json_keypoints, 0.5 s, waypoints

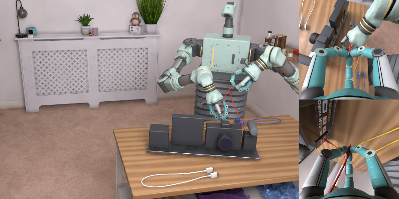R 538 46 111, 8 48 -88, -97 -15 -17, 6, tips 0 -12 146, 10 6 146, -9 5 146. L 534 88 274, 24 -66 -71, -50 -71 50, 7, tips 0 12 132, 9 -5 131, -9 -6 131. Base. Camera 2249 135 854, -90 -25 -36, -27 96 2
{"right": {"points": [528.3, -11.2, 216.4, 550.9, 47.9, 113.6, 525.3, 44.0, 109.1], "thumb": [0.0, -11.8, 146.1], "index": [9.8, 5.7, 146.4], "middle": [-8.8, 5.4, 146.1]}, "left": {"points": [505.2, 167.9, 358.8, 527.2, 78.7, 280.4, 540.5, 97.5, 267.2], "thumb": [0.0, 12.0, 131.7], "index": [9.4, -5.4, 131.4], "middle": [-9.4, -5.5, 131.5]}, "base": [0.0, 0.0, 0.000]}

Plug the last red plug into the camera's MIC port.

{"right": {"points": [503.7, -18.7, 194.1, 551.9, 58.0, 114.8, 533.6, 58.7, 106.9], "thumb": [0.0, 2.5, 138.1], "index": [-8.9, -5.2, 133.6], "middle": [8.8, -5.5, 133.6]}, "left": {"points": [546.8, 148.1, 343.4, 571.5, 68.4, 255.2, 589.0, 98.2, 241.1], "thumb": [0.0, 16.2, 133.1], "index": [14.4, -8.5, 132.2], "middle": [-15.0, -8.5, 132.4]}}
